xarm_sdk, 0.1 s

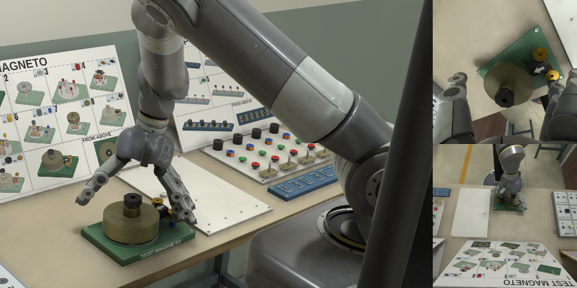R 562 41 62, 10 13 -99, -63 -76 -17, 152, tips 0 -93 176, 30 125 157, 0 102 173, -30 124 157. Camera -412 871 778, 62 -68 -40, -70 -71 11
arm.set_servo_cartesian([561.6, 41.4, 62.4, -170.4, 0.4, -39.8])
arm.set_gripper_position(850)
arm.move_thumb(0.0, -93.1, 175.9)
arm.move_index(30.3, 124.6, 157.0)
arm.move_middle(0.0, 101.7, 173.2)
arm.move_ring(-30.3, 124.3, 157.1)

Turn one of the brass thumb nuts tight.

arm.set_servo_cartesian([570.5, 50.9, 73.1, -169.9, -0.1, -38.3])
arm.set_gripper_position(816)
arm.move_thumb(0.0, -92.3, 176.3)
arm.move_index(30.3, 125.0, 157.2)
arm.move_middle(0.0, 75.9, 182.8)
arm.move_ring(-30.3, 123.7, 157.8)
